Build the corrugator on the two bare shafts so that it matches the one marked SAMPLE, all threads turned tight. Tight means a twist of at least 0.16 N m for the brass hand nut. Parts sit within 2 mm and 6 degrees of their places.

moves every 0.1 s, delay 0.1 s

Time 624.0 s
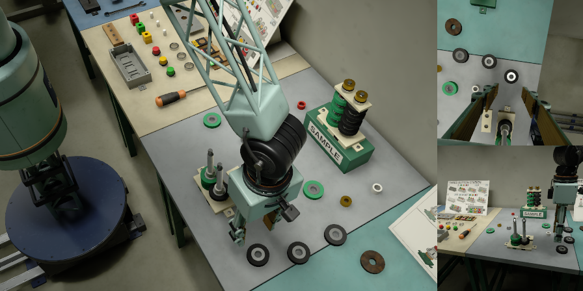C553 R527719344498600502413499451070e469540380

R507529488
R503520495
R501509499
hold
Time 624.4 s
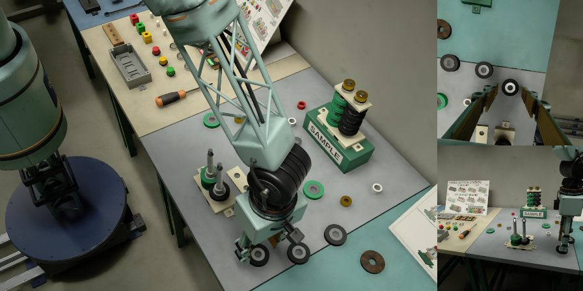C553 R529727341499600501413500451070e472547377

hold
hold
R501508499
R502514498
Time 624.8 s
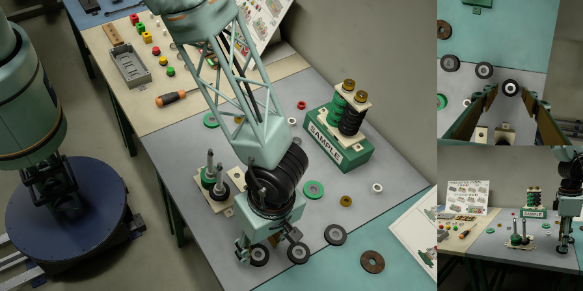C553 R529728341500600500413500451070e472547377

R501517498
R501513499
R500507500
hold
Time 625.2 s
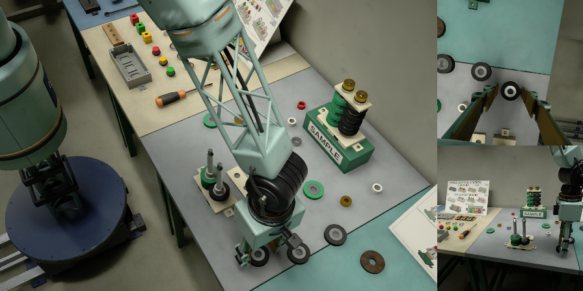C553 R530734341500600500413500451070e474551376

hold
R500500500500500500476
hold
R500500500
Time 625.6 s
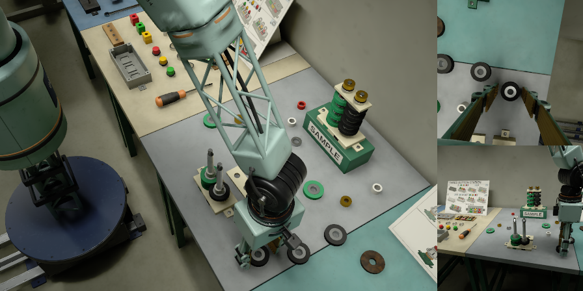C553 R529734341500600500413500451070e474551376

hold
hold
hold
hold
R500500500500500500492
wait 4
R500491500
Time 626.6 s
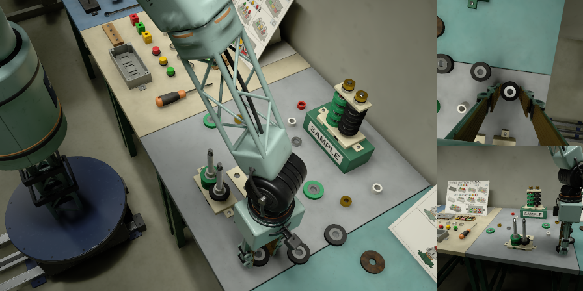C553 R529734341500600500413500451053e474551376

R499480501
R496464506499500501500
R493454513499500502500
R489450521499500504500
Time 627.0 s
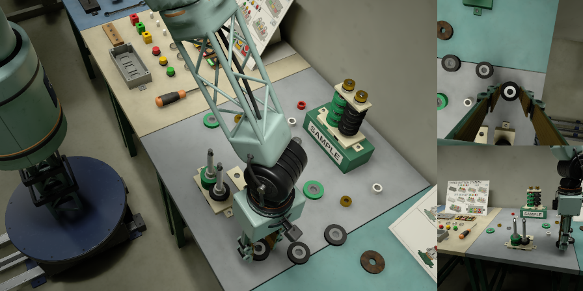C553 R528721343500600499413500451053e469541380

R486451525499500505500
R483455529499500505500
R481457533499500505500
R480461536500500505500
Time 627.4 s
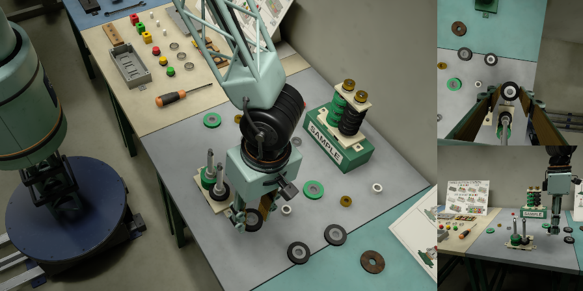C553 R522702355497600496413495451053e462523393

R479464538500500505500
R477469541500500505500
R475474543500500505500
R477486540500500505500
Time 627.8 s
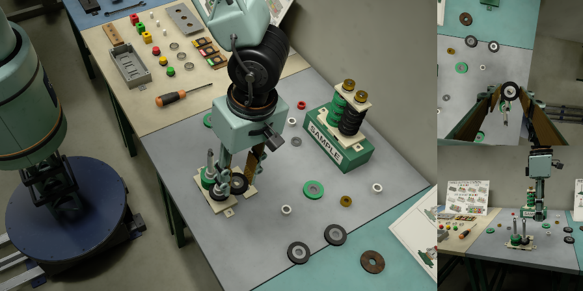C553 R513689371493600494413491451053e455510406

R480497535500500505500
R487506524
R492509514
R497507505
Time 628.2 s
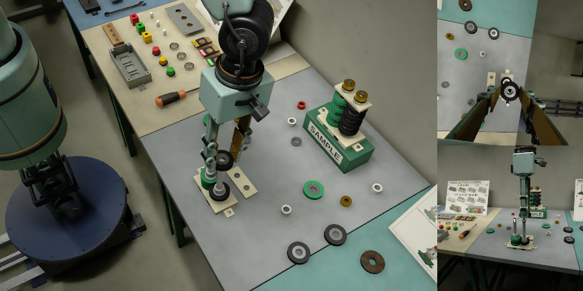C553 R507689382489599493414487451053e455508412

hold
hold
hold
R500508499
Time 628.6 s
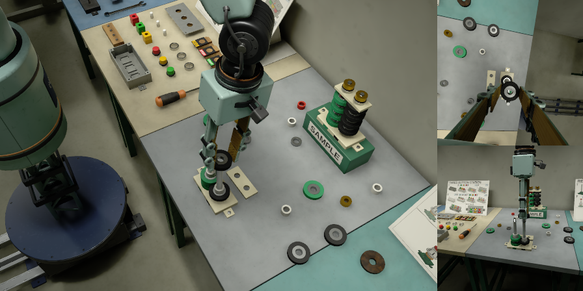C553 R507690382488599494414487451053e456508412

R500515499
R501516499
R500511500
R500506500
